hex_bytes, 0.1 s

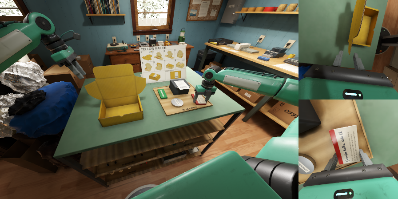R 355 466 513, 1 100 -1, 100 -1 1, 68. L -343 240 462, 29 96 4, 25 -4 -97, 35. Base. Head -20 41. Camera 489, 0 66 75, 100 0 0

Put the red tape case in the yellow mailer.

8028047E980080080068D800800800800800800AEE800800800800800
